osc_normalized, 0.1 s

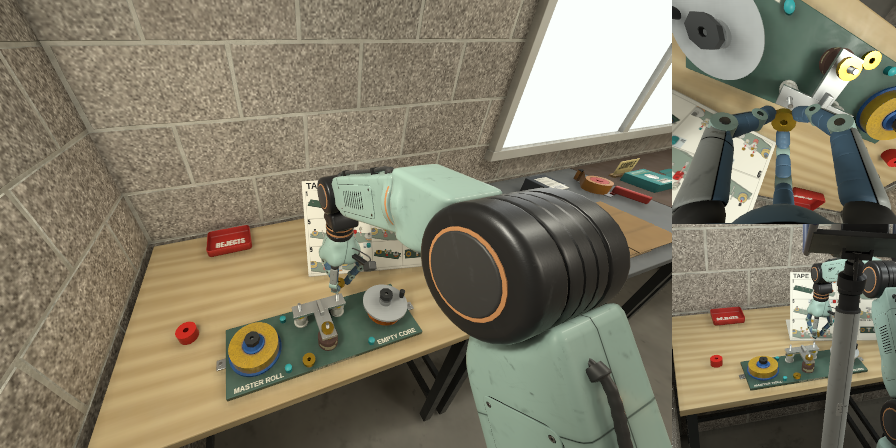R 516 168 116, -1 0 -100, -18 98 0, 23, tips 0 -19 146, 16 10 146, -19 9 146. Base. Camera 65 205 619, 81 -5 -58, -6 -100 0

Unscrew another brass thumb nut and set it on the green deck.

[0.027, -0.028, 0.010, 0.001, 0.000, -0.291, 0.88, 0.000, 0.000, 0.000, 0.000, 0.000, 0.000, 0.000, 0.000, 0.000, 0.000, 0.000, 0.000]
